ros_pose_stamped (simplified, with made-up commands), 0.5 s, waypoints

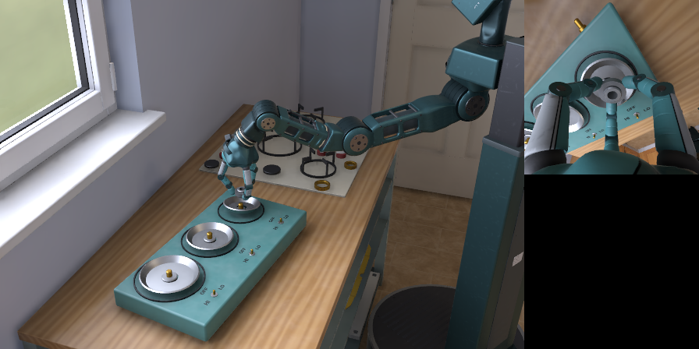R 351 589 115, 0 0 -100, -71 -71 0, 35, tips 0 -24 152, 23 13 152, -24 14 152. Base. Camera -857 1444 1004, 69 -53 -49, -61 -79 -1
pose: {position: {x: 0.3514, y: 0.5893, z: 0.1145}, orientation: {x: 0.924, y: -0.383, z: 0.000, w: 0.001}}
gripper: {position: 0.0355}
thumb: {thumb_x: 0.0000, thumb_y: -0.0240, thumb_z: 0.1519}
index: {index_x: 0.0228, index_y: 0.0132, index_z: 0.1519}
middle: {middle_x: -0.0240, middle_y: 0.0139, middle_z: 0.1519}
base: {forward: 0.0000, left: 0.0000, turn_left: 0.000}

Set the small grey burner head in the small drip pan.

pose: {position: {x: 0.3525, y: 0.5889, z: 0.1149}, orientation: {x: 0.922, y: -0.387, z: 0.000, w: 0.001}}
gripper: {position: 0.0209}
thumb: {thumb_x: 0.0000, thumb_y: -0.0079, thumb_z: 0.1448}
index: {index_x: -0.0012, index_y: 0.0032, index_z: 0.1399}
middle: {middle_x: 0.0000, middle_y: 0.0029, middle_z: 0.1400}
base: {forward: 0.0043, left: 0.0000, turn_left: 0.023}
